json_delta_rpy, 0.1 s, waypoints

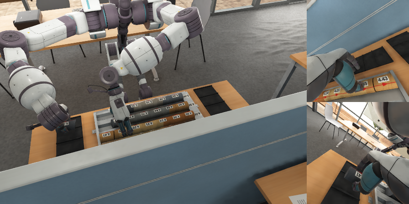R 662 -451 80, -10 1 -99, -99 3 10, 41, tips 22 28 153, 30 89 154, 6 90 155. L 779 -192 94, 3 -1 -100, -98 -21 -3, 49, tips 21 -23 153, 29 -93 155, 6 -93 154. Base. Camera 1406 -232 873, -67 21 -71, 31 95 -1

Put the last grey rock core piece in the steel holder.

{"right": {"position": {"x": -9.6, "y": 34.8, "z": 30.0}, "rotation": {"roll": 0.0, "pitch": 0.1, "yaw": 0.8}, "grip": 0.22, "thumb": {"thumb_x": 2.7, "thumb_y": 28.7, "thumb_z": -8.1}, "index": {"index_x": -0.5, "index_y": -19.3, "index_z": -4.9}, "middle": {"middle_x": 0.3, "middle_y": -11.3, "middle_z": -3.3}}, "left": {"position": {"x": 18.8, "y": 57.0, "z": 0.0}, "rotation": {"roll": 0.4, "pitch": -0.5, "yaw": 11.0}, "grip": 0.42, "thumb": {"thumb_x": 0.1, "thumb_y": 0.3, "thumb_z": 0.0}, "index": {"index_x": 0.0, "index_y": -0.1, "index_z": 0.0}, "middle": {"middle_x": 0.0, "middle_y": -0.4, "middle_z": 0.9}}, "base": {"forward": -0.1, "left": -0.3, "turn_left": 0.0}}
